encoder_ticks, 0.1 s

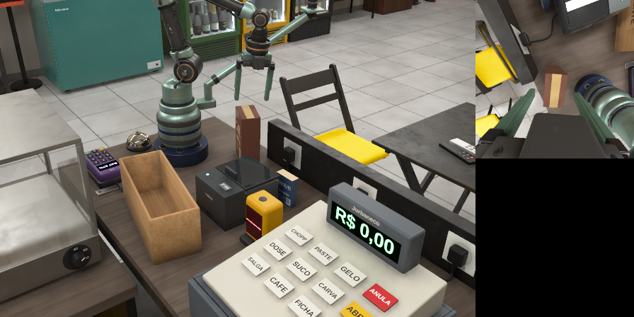R joints -60 -22 134 74 70, 116 198 218, -5 -9 -99, -17 -98 10, 80. Camera 1399 -333 791, -81 31 -49, 36 93 -1
1370,1799,3577,2885,2841,80

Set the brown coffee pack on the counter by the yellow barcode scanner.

1347,1828,3604,2834,2870,80
